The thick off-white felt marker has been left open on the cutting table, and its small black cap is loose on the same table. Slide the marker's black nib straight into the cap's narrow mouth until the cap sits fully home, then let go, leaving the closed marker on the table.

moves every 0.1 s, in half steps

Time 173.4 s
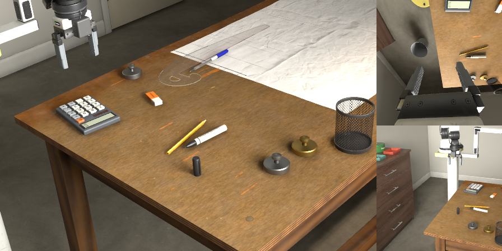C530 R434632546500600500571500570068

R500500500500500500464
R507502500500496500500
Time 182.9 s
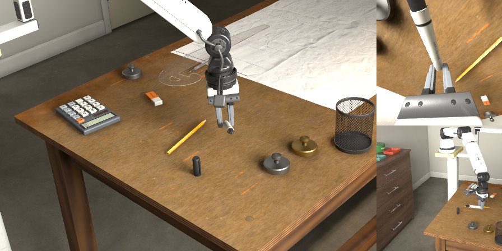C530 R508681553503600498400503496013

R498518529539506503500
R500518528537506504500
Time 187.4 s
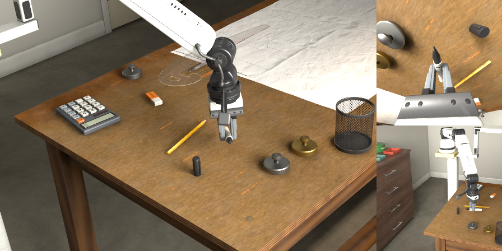C530 R509679536503600498400503493013

R502474480465496495500
R502474483465496495500
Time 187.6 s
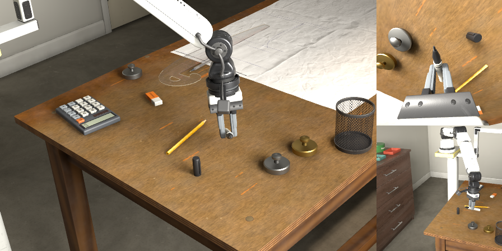C530 R509676534505599484401504491013

R503478485465496495500
R501480486463498496500
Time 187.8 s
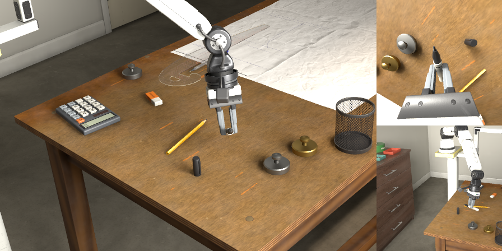C530 R509674532507596472401504489013

R501482486463496496500
R501482486465496495500
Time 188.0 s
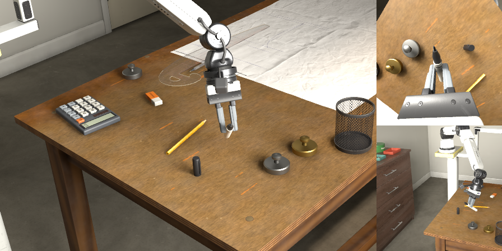C530 R509672531509591459401504487013

R499486487465496495500
R500488488463496496500
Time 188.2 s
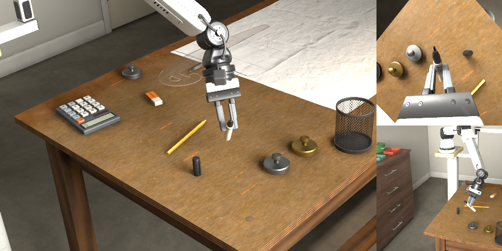C530 R509670529512584447401504485013

R501490490463496496500
R498492489465496495500
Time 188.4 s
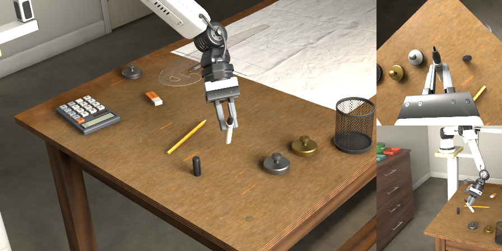C530 R509669528514576437402504483013

R499494491465496495500
R499496491465496495500
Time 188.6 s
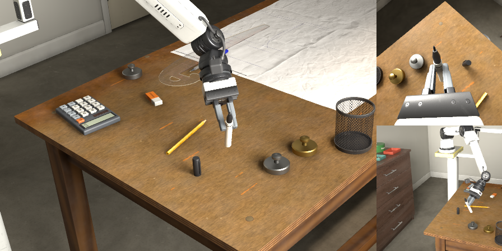C530 R509668527516567427402503481013

R500498493463496496500
R499500494463496496500
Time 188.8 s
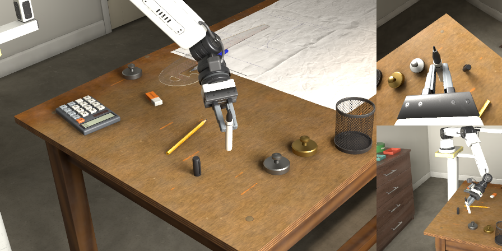C530 R509668526519556419402502479013

R497504495465496495500
R498506497467496496500
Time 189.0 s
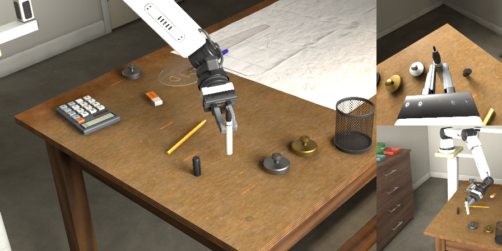C530 R509668526521544413403501477013

R499510498475498496500
R499512503482498497500
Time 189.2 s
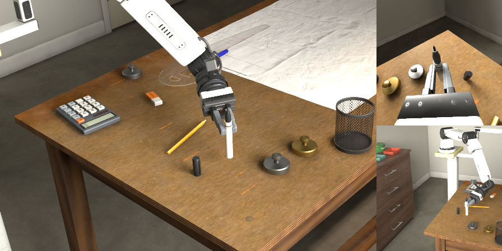C530 R509669526522537410403500476013

R499508503490498499500
hold
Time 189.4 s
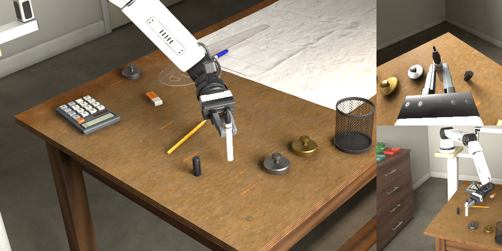C530 R509670526523531408403500476013

hold
R500506500
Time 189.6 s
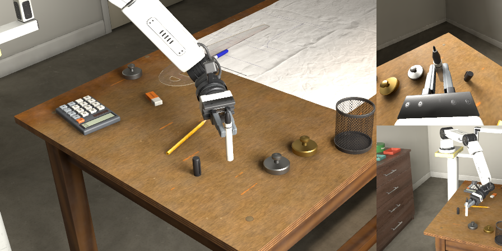C530 R509670526523531408403500475013

R500512500
R500516500
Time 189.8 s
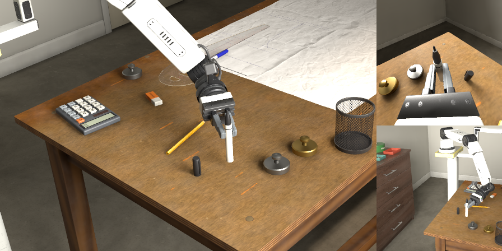C530 R509671526523531408403500475013

R500518500
R498516501
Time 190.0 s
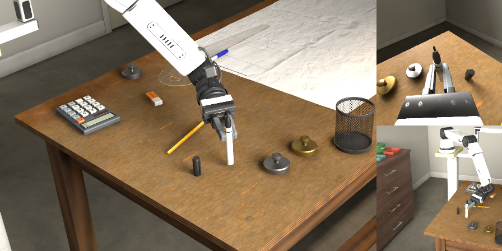C530 R509673526523531408403500476013

R500510500
R501504502
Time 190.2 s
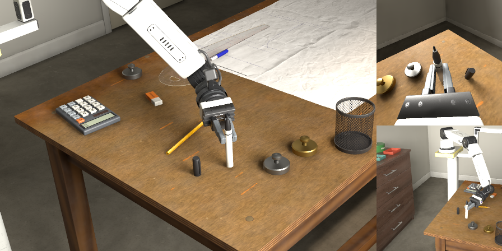C530 R509674526523531408403500475013

R500504500500500500523
hold
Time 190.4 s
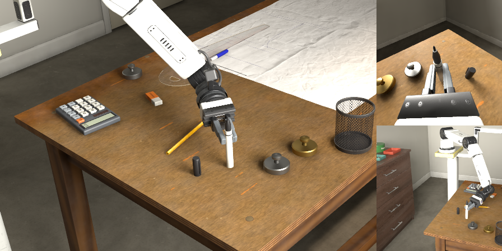C530 R509675526523531408403500475020

hold
hold
